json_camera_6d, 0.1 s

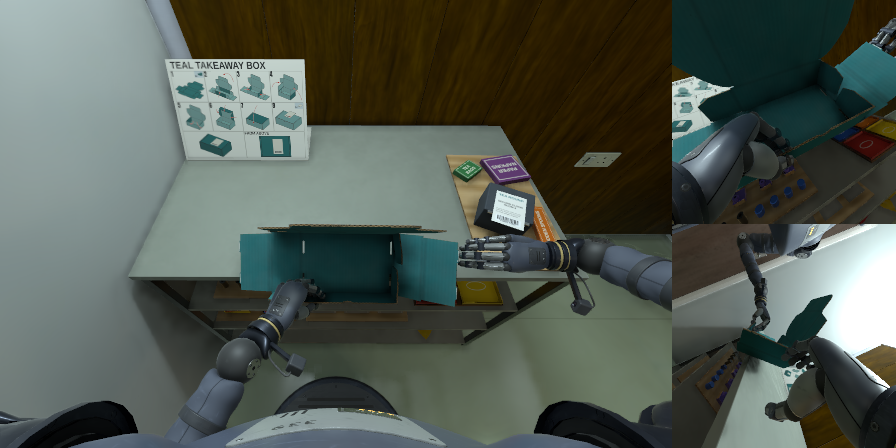R 316 86 627, -64 8 76, -76 -10 -64, 70, tips 15 4 124, 21 89 125, 4 89 125, -13 90 121, -27 90 109. L -42 175 644, 49 20 85, -16 98 -14, 0, tips 15 -40 124, 22 -52 125, 4 -52 124, -12 -50 121, -27 -49 109. Base. Head 0 54. Camera 1438, 0 -59 -81
{"right": {"position": [0.316, 0.086, 0.627], "rotation": [-0.020, 0.992, -0.124, -0.764, -0.095, -0.638], "gripper": 0.070, "thumb": [0.015, 0.004, 0.124], "index": [0.021, 0.089, 0.125], "middle": [0.004, 0.089, 0.125], "ring": [-0.013, 0.090, 0.121], "little": [-0.027, 0.090, 0.109]}, "left": {"position": [-0.042, 0.175, 0.644], "rotation": [0.857, 0.072, -0.510, -0.164, 0.977, -0.137], "gripper": 0.000, "thumb": [0.015, -0.040, 0.124], "index": [0.022, -0.052, 0.125], "middle": [0.004, -0.052, 0.124], "ring": [-0.012, -0.050, 0.121], "little": [-0.027, -0.049, 0.109]}, "base": [0.000, 0.000, 0.000], "head": [0.000, 0.943]}

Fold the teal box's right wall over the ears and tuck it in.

{"right": {"position": [0.324, 0.110, 0.633], "rotation": [-0.016, 1.000, 0.019, -0.737, 0.002, -0.676], "gripper": 0.070, "thumb": [0.015, 0.004, 0.124], "index": [0.021, 0.090, 0.125], "middle": [0.004, 0.089, 0.125], "ring": [-0.013, 0.089, 0.122], "little": [-0.027, 0.092, 0.108]}, "left": {"position": [-0.041, 0.175, 0.648], "rotation": [0.858, 0.069, -0.508, -0.165, 0.976, -0.145], "gripper": 0.000, "thumb": [0.020, -0.079, 0.101], "index": [0.020, -0.034, 0.116], "middle": [0.005, -0.045, 0.122], "ring": [-0.012, -0.046, 0.119], "little": [-0.027, -0.048, 0.108]}, "base": [0.000, 0.000, 0.000], "head": [0.000, 0.943]}
